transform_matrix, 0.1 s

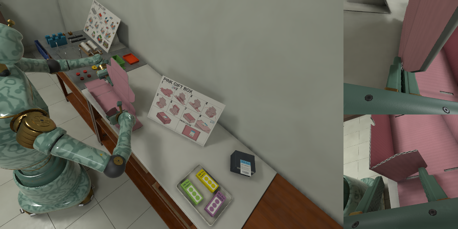R 462 -122 50, 3 79 -61, 100 -5 -1, 60. L 607 105 63, -4 -94 -35, -100 5 -2, 3. Base. Camera 122 -791 981, 53 37 -76, 71 -68 17
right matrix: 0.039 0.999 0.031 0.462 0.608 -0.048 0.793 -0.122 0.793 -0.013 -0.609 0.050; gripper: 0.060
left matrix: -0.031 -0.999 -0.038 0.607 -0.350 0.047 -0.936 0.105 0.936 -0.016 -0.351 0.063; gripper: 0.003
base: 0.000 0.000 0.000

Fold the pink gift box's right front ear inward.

right matrix: 0.039 0.999 0.030 0.482 0.636 -0.048 0.770 -0.168 0.771 -0.011 -0.637 0.049; gripper: 0.055
left matrix: -0.035 -0.999 -0.038 0.606 -0.354 0.048 -0.934 0.105 0.934 -0.019 -0.356 0.062; gripper: 0.000
